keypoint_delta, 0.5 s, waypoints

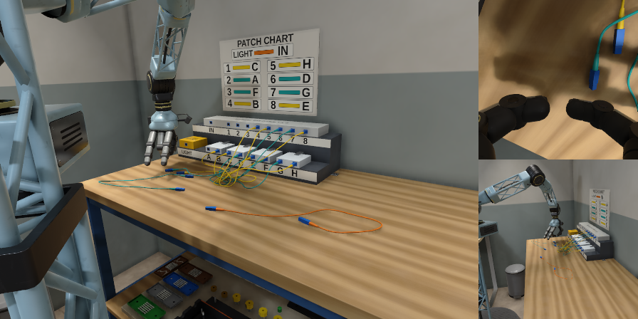R -285 295 1111, 0 100 3, -14 3 -99, 16, tips 0 -21 158, 30 125 157, 0 19 160, -30 124 157. Base. Camera 347, -1 28 96, 100 4 0

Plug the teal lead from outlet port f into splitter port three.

R518493458506501494493498488t500500500i500500500m500500500r500500500 B500500500
